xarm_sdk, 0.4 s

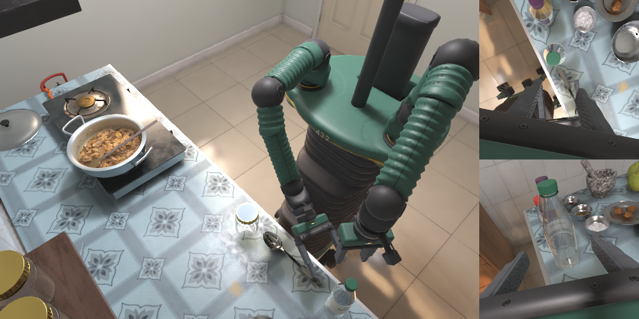R 446 269 907, 24 87 -43, 96 -26 0, 99. L 471 321 1086, 0 -1 -100, 80 -60 0, 55. Base. Camera 915 406 1905, -41 -49 -77, -76 65 -1
right.set_servo_cartesian([446.2, 269.1, 906.5, 179.4, -64.3, 75.3])
right.set_gripper_position(765)
left.set_servo_cartesian([471.1, 320.7, 1086.1, 180.0, 0.4, 53.2])
left.set_gripper_position(422)
base.move(0.0, 0.0, 0.0)

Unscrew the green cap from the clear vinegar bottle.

right.set_servo_cartesian([449.4, 276.1, 902.6, 180.0, -64.8, 73.2])
left.set_servo_cartesian([473.9, 353.2, 1069.8, 179.9, 0.3, 40.3])
base.move(-0.1, 0.1, 0.0)
